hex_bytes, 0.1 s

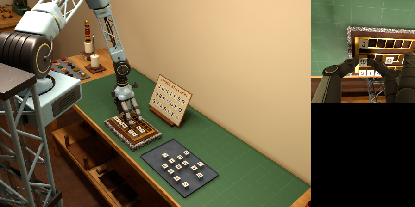R -121 1017 1411, 3 100 -4, 63 -5 -78, 20, tips 0 -23 176, 30 117 164, 0 21 178, -30 111 168. Camera 1094, 3 56 83, 100 -5 0

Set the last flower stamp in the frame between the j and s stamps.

7FC801830800800800F6F800800800800800800800800800800800800
